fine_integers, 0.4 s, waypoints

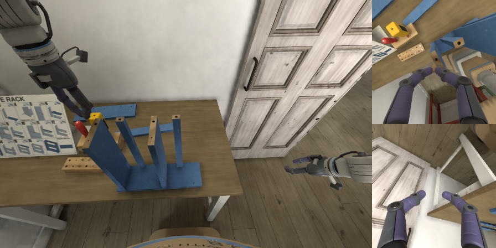R 372 -461 85, 48 17 -86, -46 88 -9, 34, tips 0 -26 146, 0 25 146. L 394 262 391, -1 -1 -100, -42 -91 1, 2, tips 0 10 145, 0 -9 146. Base. Camera 95 -6 674, 66 -2 -75, -4 -100 0
37224,-46139,8521,-6537,25254,554,3369,0,-2556,14593,0,2472,14639,39422,26152,39083,30622,-6734,-66,207,0,951,14549,0,-916,14630,0,0,0

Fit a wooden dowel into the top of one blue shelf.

37151,-46044,8592,-6543,25248,555,3403,0,-2616,14582,0,2501,14715,40071,25383,38274,30433,-7768,62,0,0,-320,13968,0,1079,13678,3,-2,0
